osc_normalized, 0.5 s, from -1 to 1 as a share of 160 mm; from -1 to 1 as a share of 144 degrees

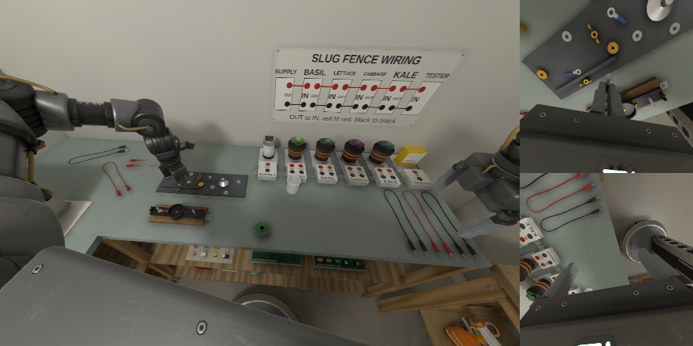R 428 -355 270, 0 0 -100, -100 -7 0, 110. L 464 416 80, 0 1 -100, -55 -83 -1, 6. Base. Camera 126 19 618, 64 16 -75, 24 -97 0

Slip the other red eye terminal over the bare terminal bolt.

[0.000, 0.000, 0.000, 0.000, 0.000, 0.000, -1.00, -0.464, -0.284, 0.003, 0.001, -0.002, -0.257, 1.00, 0.000, 0.000, 0.000]
